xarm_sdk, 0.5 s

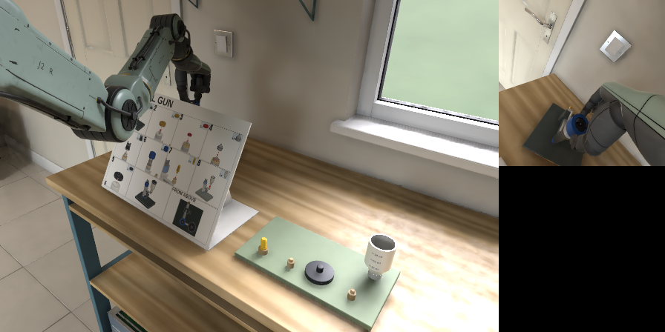R 718 429 194, 1 0 -100, 93 37 1, 26, tips 19 25 148, 20 86 150, 8 54 75, -13 52 67. Camera 85 -442 565, 62 61 -49, 71 -71 2
arm.set_servo_cartesian([717.8, 429.2, 193.8, 179.4, 0.0, 112.0])
arm.set_gripper_position(191)
arm.move_thumb(19.0, 25.0, 148.3)
arm.move_index(20.0, 85.7, 149.6)
arm.move_middle(7.9, 54.2, 75.3)
arm.move_ring(-13.4, 51.9, 67.1)

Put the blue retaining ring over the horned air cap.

arm.set_servo_cartesian([718.1, 429.8, 182.2, 179.4, 0.0, 112.0])
arm.set_gripper_position(81)
arm.move_thumb(19.7, 35.1, 146.5)
arm.move_index(21.2, 75.7, 147.9)
arm.move_middle(7.9, 54.2, 75.2)
arm.move_ring(-13.4, 51.9, 67.2)
